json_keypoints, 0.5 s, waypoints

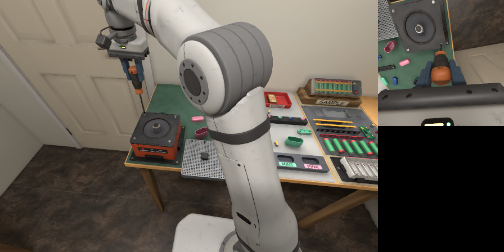R 472 407 269, 0 0 -100, 7 100 0, 31. Base. Head 8 48. Camera 1 161 580, 66 9 -74, 14 -99 0
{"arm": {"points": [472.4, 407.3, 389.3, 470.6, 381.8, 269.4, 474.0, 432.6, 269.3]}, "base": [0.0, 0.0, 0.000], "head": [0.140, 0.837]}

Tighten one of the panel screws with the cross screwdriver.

{"arm": {"points": [471.2, 405.4, 386.0, 453.5, 394.9, 266.0, 489.2, 416.2, 266.1]}}
